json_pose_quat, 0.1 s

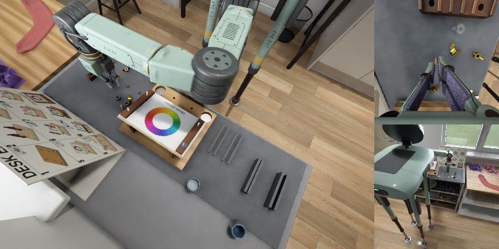R 628 -265 825, 0 0 -100, -100 -4 0, 6. Base. Camera 804 170 1375, -34 -18 -92, -57 82 5
{"arm": {"position": [0.628, -0.265, 0.825], "rotation": [0.001, -0.719, 0.695, -0.001], "gripper": 0.006}, "base": [0.000, 0.000, 0.000]}

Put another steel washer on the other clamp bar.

{"arm": {"rotation": [-0.002, -0.719, 0.695, 0.001], "gripper": 0.024}}
